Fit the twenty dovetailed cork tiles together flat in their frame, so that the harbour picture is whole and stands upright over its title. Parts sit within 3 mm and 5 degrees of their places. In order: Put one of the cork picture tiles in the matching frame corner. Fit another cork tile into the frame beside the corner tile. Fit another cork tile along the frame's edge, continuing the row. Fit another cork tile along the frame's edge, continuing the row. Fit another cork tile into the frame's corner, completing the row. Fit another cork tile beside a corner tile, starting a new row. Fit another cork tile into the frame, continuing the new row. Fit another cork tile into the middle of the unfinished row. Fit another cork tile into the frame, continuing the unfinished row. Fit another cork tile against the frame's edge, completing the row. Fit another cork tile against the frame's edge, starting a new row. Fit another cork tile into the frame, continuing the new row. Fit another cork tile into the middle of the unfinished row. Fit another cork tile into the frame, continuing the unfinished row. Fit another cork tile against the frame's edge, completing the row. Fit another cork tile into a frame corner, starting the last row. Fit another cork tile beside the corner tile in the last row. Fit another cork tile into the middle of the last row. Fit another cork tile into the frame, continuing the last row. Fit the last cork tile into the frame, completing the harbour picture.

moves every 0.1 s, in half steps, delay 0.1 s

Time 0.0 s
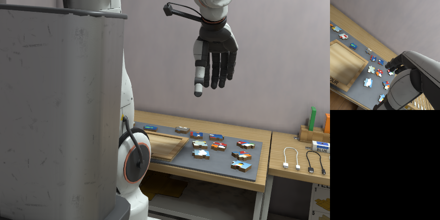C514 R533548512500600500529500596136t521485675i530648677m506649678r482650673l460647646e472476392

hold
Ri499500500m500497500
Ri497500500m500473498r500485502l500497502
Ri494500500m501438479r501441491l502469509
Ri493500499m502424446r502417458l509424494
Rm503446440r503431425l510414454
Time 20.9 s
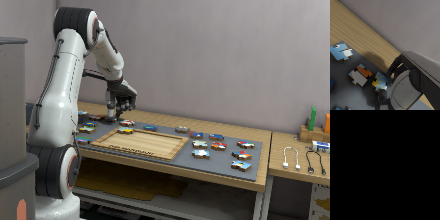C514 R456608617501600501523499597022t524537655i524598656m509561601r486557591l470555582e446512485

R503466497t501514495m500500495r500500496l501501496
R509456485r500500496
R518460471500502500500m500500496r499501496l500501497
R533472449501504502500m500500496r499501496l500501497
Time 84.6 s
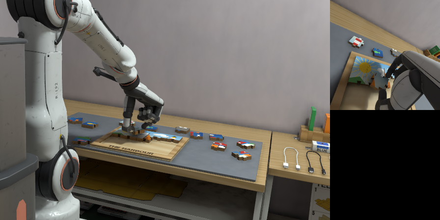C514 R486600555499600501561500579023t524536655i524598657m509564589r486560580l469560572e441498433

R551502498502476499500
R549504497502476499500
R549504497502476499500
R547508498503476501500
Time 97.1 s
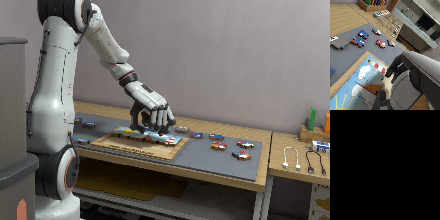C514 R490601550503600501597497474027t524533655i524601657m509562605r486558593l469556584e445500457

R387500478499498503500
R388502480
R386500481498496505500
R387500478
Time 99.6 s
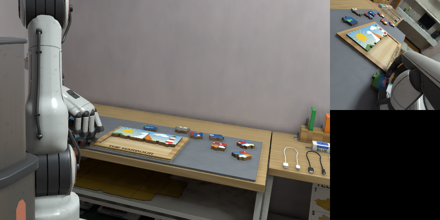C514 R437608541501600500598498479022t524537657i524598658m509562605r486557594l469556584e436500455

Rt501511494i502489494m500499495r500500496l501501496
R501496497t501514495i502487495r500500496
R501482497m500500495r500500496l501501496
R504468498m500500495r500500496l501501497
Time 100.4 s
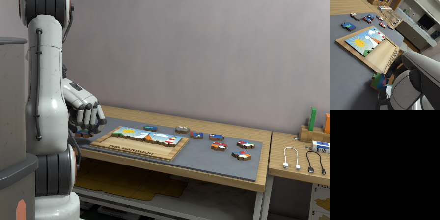C514 R441600543501600499597499478022t524536655i524598657m509561595r486558585l470558576e437500454

R586500540504510498500t501515495m500501496r500501496l500501497
R583508537504508498500
R564514528503506497500
R539514516503504497500m500502498r499502499l500500499
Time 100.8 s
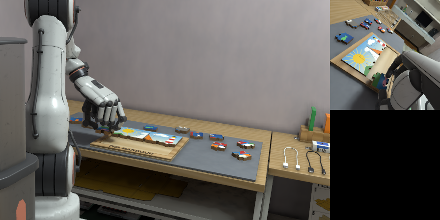C514 R457600550501600500596499472022t524537655i524598657m509562590r486559581l469559573e439501458

R518508508
hold
hold
hold
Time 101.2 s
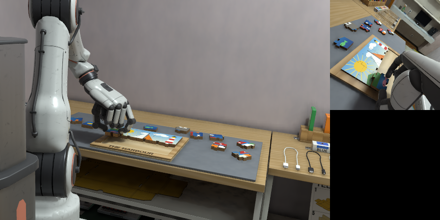C514 R462602553502600501595498470023t524537655i524598657m509564589r485560580l469559572e439501461

R503502497502500499500
R503506497
R503506497502500499500
R503506497
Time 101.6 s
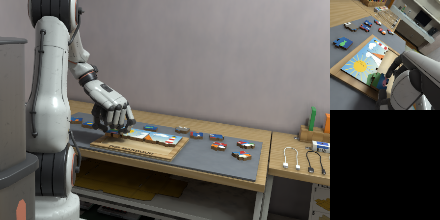C514 R462603553503600502595498470023t524537655i524598657m509564589r485560580l469559572e440501461

R503504497
R501504497
hold
hold
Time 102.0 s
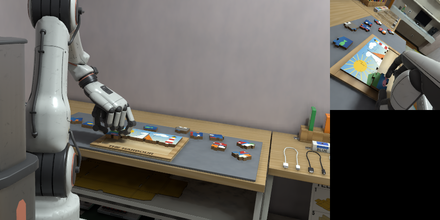C514 R463604552503600503595498470023t524537655i524598657m509564589r485560580l469559572e440501461

hold
R502502499
R502504499500502500500
R501504497
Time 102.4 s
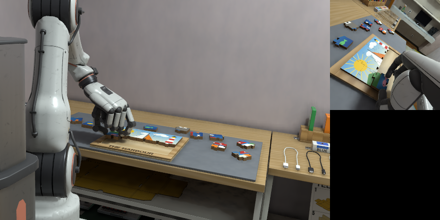C514 R463605552503600502595498470023t524537655i524598657m509564589r485560580l469559572e439501461

R501504497
R501506497
R500508500t501511496i502490496r500501499
R500504500t500504499i500496499
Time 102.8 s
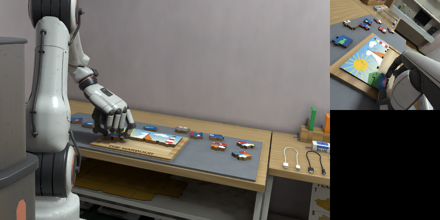C514 R463607552503600502595498469023t524537655i524598657m509564589r485561580l469559572e439502462

Rt500499500i500501500r500499500
Rt500498500r500499500
Rt500497500i500502500
Rt500496500i500502500m500499503r500499502l500499502
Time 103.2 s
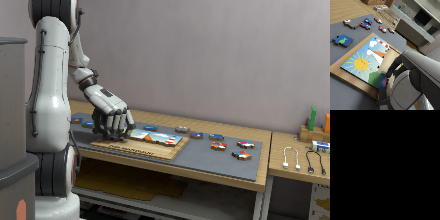C514 R463607552503600502595498470025t524535655i524599657m509564589r486560580l469559572e439502462

Rm500498509r500498506l501498505
Rm500498512r500499505l502496506
Rt499500500m500499510r500499509l501498507
Rm500500507
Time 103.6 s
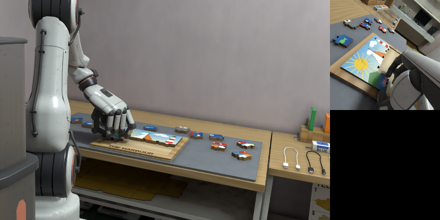C514 R463607553503600502595498470028t524532655i524601657m509562599r486558585l469556578e439502462

R501496497m500500504r500499506l501500505
R501486497m500500503r500500503
R501476497r500500502
R501482497r500500501l500500501
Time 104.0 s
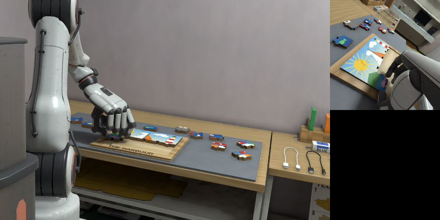C514 R463605552503600503595498470027t523533655i524601657m509561605r486557593l470555584e439501461

Rl500500501
hold
hold
R516490502500496500500
R534482503500492500500
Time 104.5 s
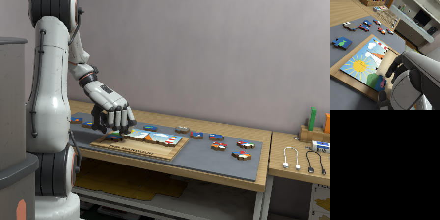C514 R464603553503600502596498471027t523533655i524601657m509561605r486557594l470555584e440501460

R563482506501486502500
R586490509500480500500
R607496512500474500500
R615498515500472500500
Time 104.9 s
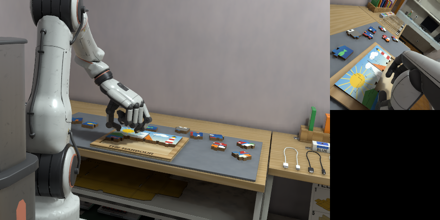C514 R481601555501600502599499485027t523533655i524601657m509561605r486557594l470555585e443500457

R618498513501472497500
R621498514501470497500
R618496513501470497500
R621496514500472496500
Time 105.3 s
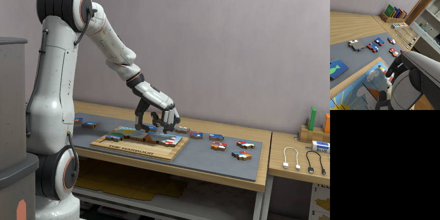C514 R507601559500600501600500507027t523533655i524601657m509561605r486557594l470555585e448500457

R618498513502472495500
R619498515503472497500
R619498515501472497500
R619498515501472497500
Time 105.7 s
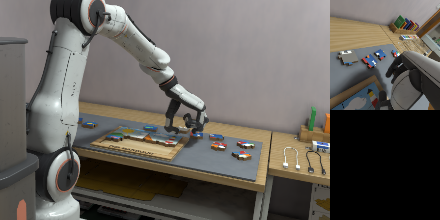C514 R532601562500600500596500529027t523533655i524601657m509561605r486557594l470555585e456502461

R618498513503472497500
R618496513503472497500
R619496515503470497500
R619498515503470497500
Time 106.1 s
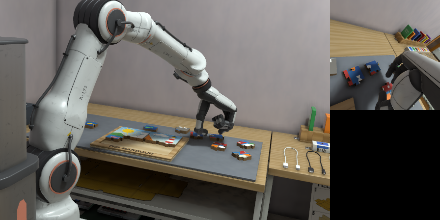C514 R554601565500600500589500546027t523533655i524601657m509561605r486557594l470555585e464506466

R610504515503474497500
R596510512503478497500
R570516507503484497500
R545518505503490497500
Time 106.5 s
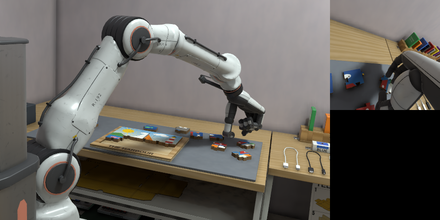C514 R578603569500600500577500563027t523533655i524601657m509561605r486557594l470555585e482516474

R519512503
hold
R498496501502500499500
hold
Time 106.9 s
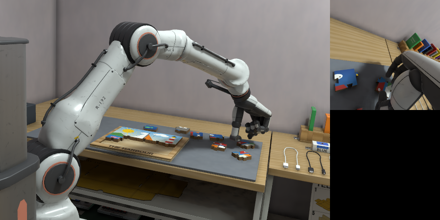C514 R581605569501600501576499565027t523533655i524601657m509561605r486557594l470555585e484518475

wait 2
R499498498
R499502498
R499508498
R500514500500498500500
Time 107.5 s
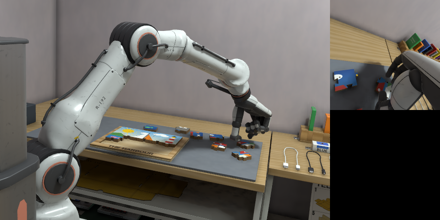C514 R581605569501600501576499565027t523533655i524601657m509561605r486557594l470555585e484518475

R498514501
R497508499t501508500i500495500
R499502498t501512500i501490500
R499498498t500502499i500499499
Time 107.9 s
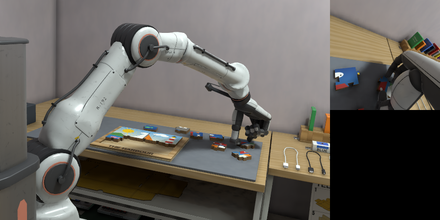C514 R581608569501600501576499565025t523534655i524600657m509561605r486557594l470555585e485519475

Rt500504497i501496497m500500499r500500499l500500499
Rt501509495i502491495m500500496r500500496l501500496
Rt501514495i502487495m500499495l501501496
R499488498m500500495r500500496l501501496
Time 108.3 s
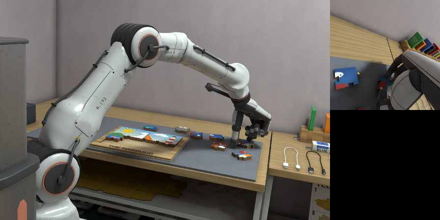C514 R581608569501600501576499565022t524537655i524598656m509562603r486557591l470555582e485519475

R499474498i502486495m500500495r500500496l501501496
R490462498500496500500m500500495r500500496
R476460495500488500500m500500496r500501496l500501497
R452466490500474500500m500500496r500501496l500501497
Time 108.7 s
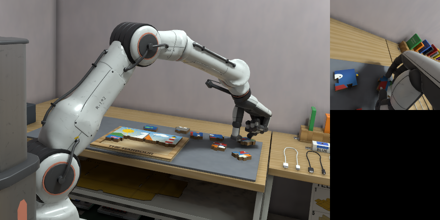C514 R581604569501600501575499566022t524537655i524598656m509561597r486557587l470557578e484518474

R424478484500458500500t501514495m500500496r500501496l500501497
R408490482501446502500
R402494483501442502500m500501497r499501497l500501498
R399498482501440502500
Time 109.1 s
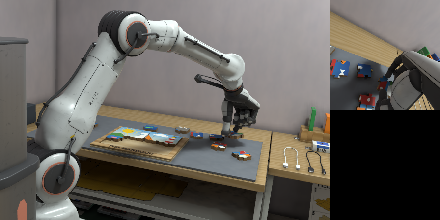C514 R564599566502600501548498588022t524537655i524598656m509561592r486558582l470558574e475509466

R391500478502438504500
R382500478500432504500m500502499r500502499l500501499
R380498478500430504500
R380498478498430505500
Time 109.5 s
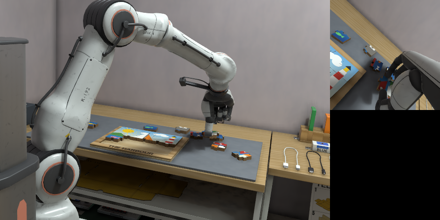C514 R540599562502600502502498600023t524537655i524598656m509563590r486560580l469559573e469505460

R380500477499430507500
R380500477498430505500
R382500478498432505500
R380500478496432506500
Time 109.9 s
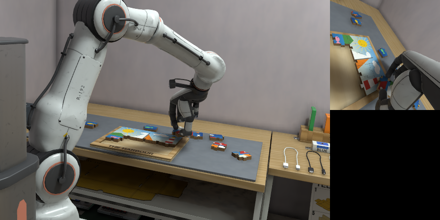C514 R514599557501600502452499588023t524537655i524598656m509564589r486560580l469560572e464503459

R380500478496430506500
R380500478495430504500
R392506480495438504500
R404510482495446504500
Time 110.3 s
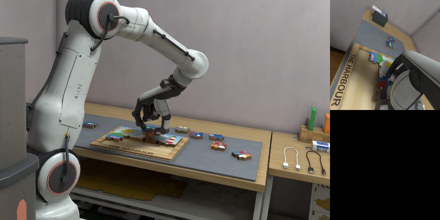C514 R489599553500600501415500553023t524537655i524598656m509564589r486560580l469560572e460503461

R431514485498460505500
R455514491498474505500
R481510495497488503500
hold
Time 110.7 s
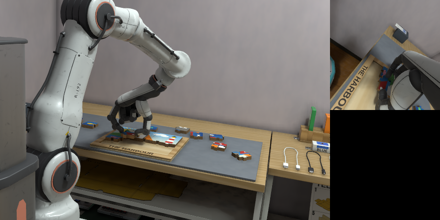C514 R476602550499600500404499529023t524537655i524598656m509564589r486560580l469560572e459503463

hold
R499500498499500503500
R497502499497498503500
R498506501496498502500
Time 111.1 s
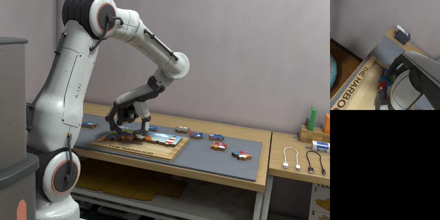C514 R476603550498600499404498528023t524537655i524598656m509564589r486560580l469560572e459504464

R498506501498498501500
R498506501
R498504501
R499504498
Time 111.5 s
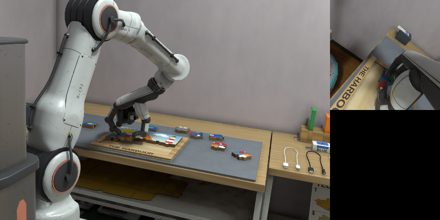C514 R475604550497600497404498527023t524537655i524598656m509564589r486560580l469560572e460504466

R499502498
hold
hold
hold
R501502497502500499500
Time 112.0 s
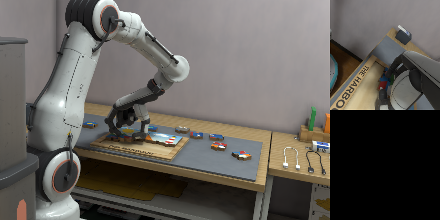C514 R475605550497600497404498527023t524537655i524598656m509564589r486560580l469560572e460505466

R501506497t501510497i502490497
R501504497502500499500t500504499i500496499
Rt500499500i500501500
R499498498t500498500i500502500
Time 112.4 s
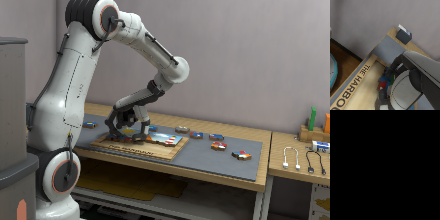C514 R475606550498600498404498527024t524536655i524598657m509564589r486560580l469560572e460504465

Rt500497500i500503500
Rt500497500m500499505r500499502l501498503
Rm500499508r500499505l500498504
Rm500500508r500496507l501497508
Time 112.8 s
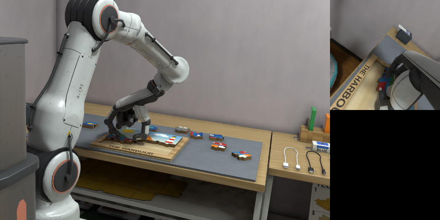C514 R475606550498600498404498527028t524533655i524601657m509563594r486559582l469558575e460504465

R499498498t500499500m500500508r500498509l500499505
R499486498m500499507l500500504
R499476498m500499506r500501505l501500502
R499480498r500500503l501500502
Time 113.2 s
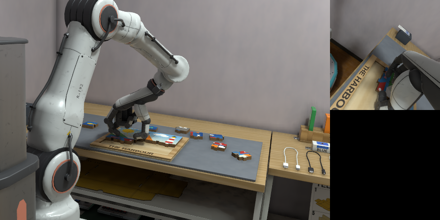C514 R475603550498600498404498527028t524533655i524601657m509562604r486557591l469557581e459504465

Rl501500502
Rl500500502
Rr500500501l500499502
R502498499500502500500
R510494498500510500500
